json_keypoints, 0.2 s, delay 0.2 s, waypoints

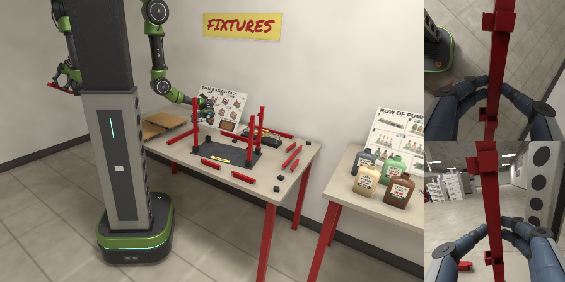R -17 -424 951, -82 56 -6, 57 82 0, 14, tips 0 -16 144, 12 15 146, -12 15 146. L 245 441 1077, -36 29 -89, 3 95 30, 14, tips 0 16 145, 12 -15 145, -12 -15 145. Base. Camera -1363 -463 1477, 90 -4 -44, -3 -100 1
{"right": {"points": [81.8, -491.4, 957.9, -26.5, -437.6, 951.1, -7.5, -409.8, 951.3], "thumb": [0.0, -15.9, 144.3], "index": [11.5, 14.8, 146.0], "middle": [-11.5, 14.7, 146.4]}, "left": {"points": [288.2, 406.4, 1182.9, 245.5, 457.6, 1081.7, 244.4, 425.1, 1071.5], "thumb": [0.0, 15.9, 145.1], "index": [11.5, -15.2, 145.3], "middle": [-11.5, -15.2, 145.2]}, "base": [0.0, 0.0, 0.000]}

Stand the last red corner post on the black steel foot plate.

{"right": {"points": [82.9, -490.6, 944.7, -22.1, -432.0, 938.8, -11.0, -415.4, 938.9], "thumb": [0.0, 7.2, 133.3], "index": [11.5, -7.5, 135.6], "middle": [-11.5, -8.2, 136.0]}, "left": {"points": [288.0, 407.4, 1184.0, 245.5, 450.8, 1080.0, 245.1, 431.7, 1074.2], "thumb": [0.0, -7.1, 135.1], "index": [11.5, 5.8, 135.2], "middle": [-11.5, 6.9, 135.0]}, "base": [-0.3, -0.5, 0.000]}
